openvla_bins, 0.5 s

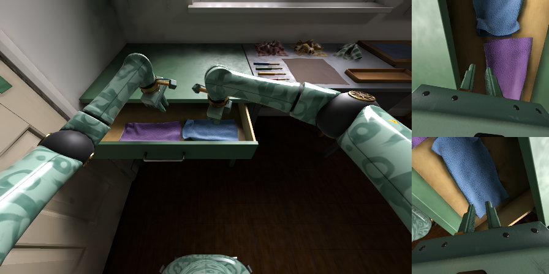R 49 -77 592, 6 37 93, 31 -89 34, 22. L -183 -134 635, 11 38 92, -28 90 -34, 22. Base. Head 0 52. Camera 1194, 0 -61 -79

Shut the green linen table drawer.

135 124 115 125 123 122 59 129 145 102 141 123 119 62 128 128 128 128 128
